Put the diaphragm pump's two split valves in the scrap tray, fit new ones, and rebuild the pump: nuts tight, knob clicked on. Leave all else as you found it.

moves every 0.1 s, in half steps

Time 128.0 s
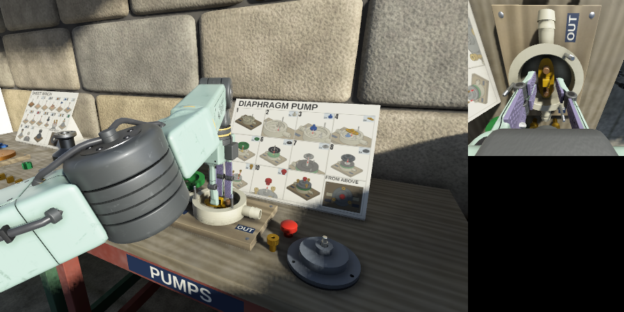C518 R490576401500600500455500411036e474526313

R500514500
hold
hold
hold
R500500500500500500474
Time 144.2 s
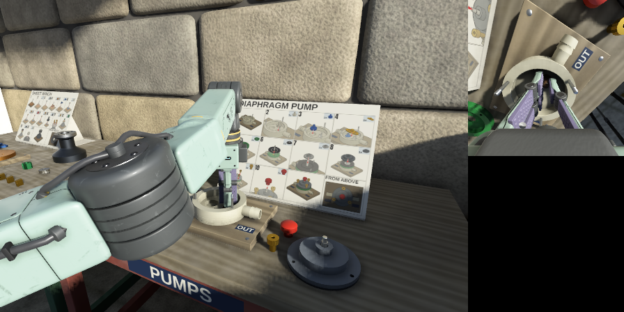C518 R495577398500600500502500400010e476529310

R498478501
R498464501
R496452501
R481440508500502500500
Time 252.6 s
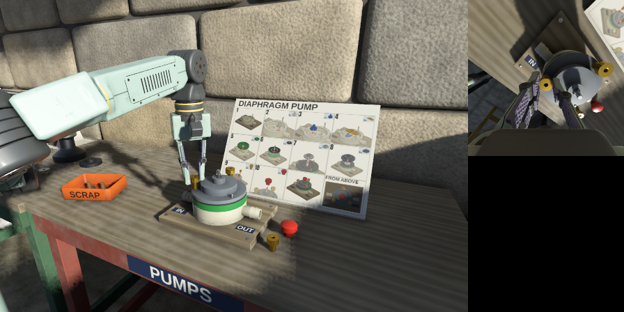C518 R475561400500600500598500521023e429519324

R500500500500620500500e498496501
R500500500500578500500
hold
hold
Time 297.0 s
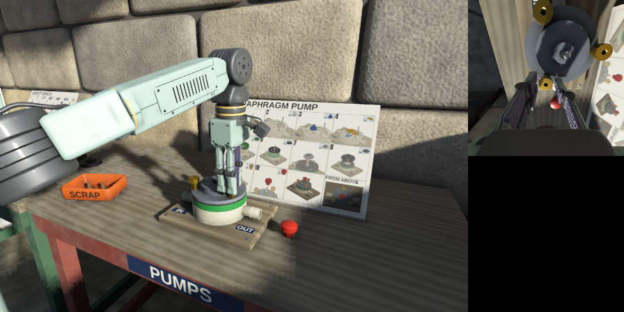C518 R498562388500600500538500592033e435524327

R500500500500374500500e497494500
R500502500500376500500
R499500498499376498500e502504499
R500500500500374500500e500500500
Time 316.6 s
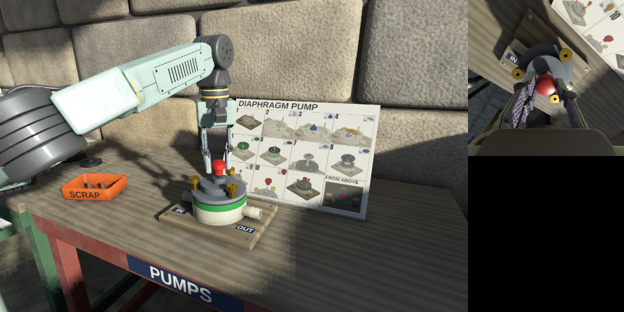C518 R490555401501600500598499520036e437519332

R500530500
R500524500
R500518500
R500512500
hold
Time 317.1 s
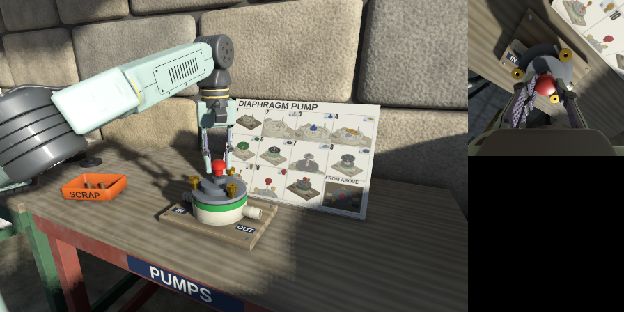C518 R490555401501600500598499520036e437519332

hold
R500500500500500500500
hold
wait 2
R501500502500500500540
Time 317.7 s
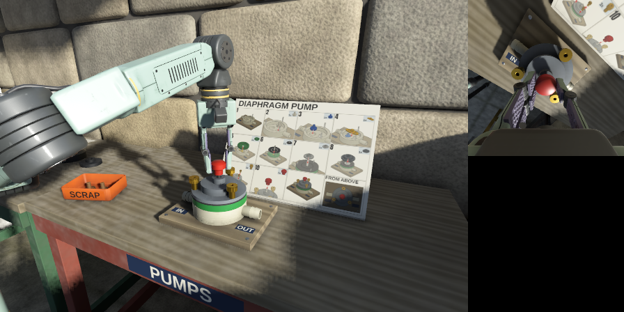C518 R490555401501600500598499520036e437519332

R500500500500500500540
R500500500500500500540
R500502500500500500540
R500502500500500500535
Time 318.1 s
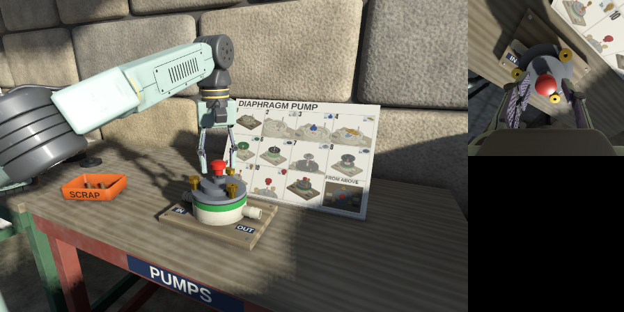C518 R490555401501600500598499520062e437519332

hold
hold
hold
R500498500
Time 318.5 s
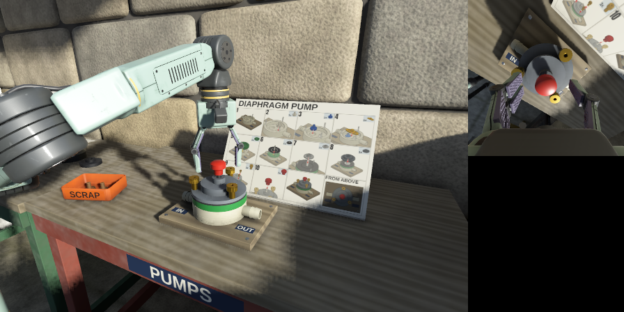C518 R490555401501600500598499520084e437519332

R500482500500500503500
R500460500
R495444491e499488508
R488436479e497496500
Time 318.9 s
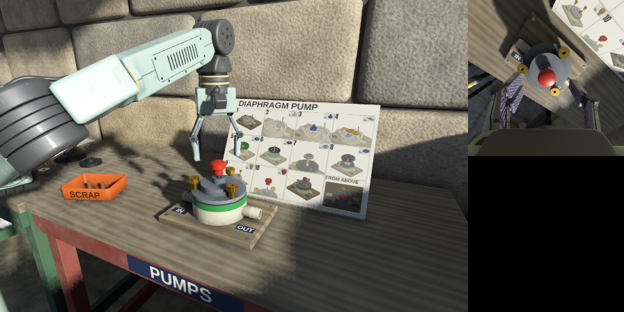C518 R489546400500600500598500520084e437517333

R485440468e493500491
R484450464e484492487
R485466468e484494487
R487482477e490502488
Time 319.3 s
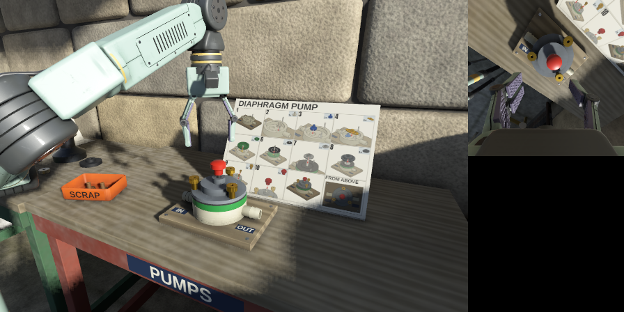C518 R486537393500600500598500520084e435516331

R492492486
R498498494
hold
hold
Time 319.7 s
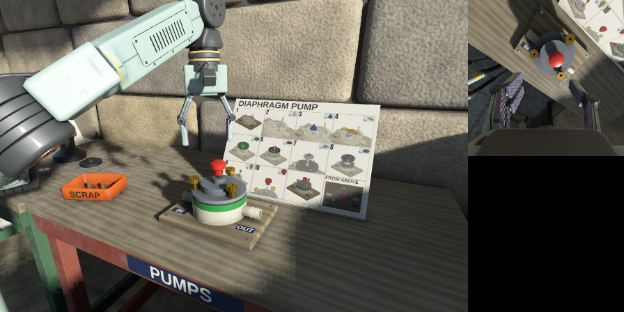C518 R485536392500600500598500520084e434516330

hold
hold
hold
hold
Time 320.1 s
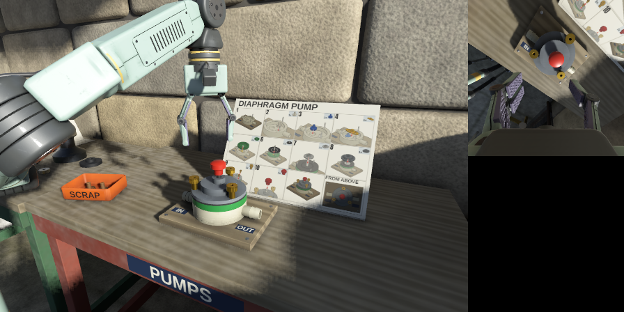C518 R485536392500600500598500520084e434516330

hold
hold
hold
hold
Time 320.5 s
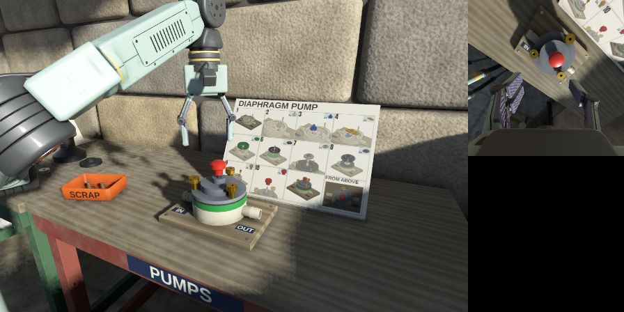C518 R485536392500600500598500520084e434516330

done
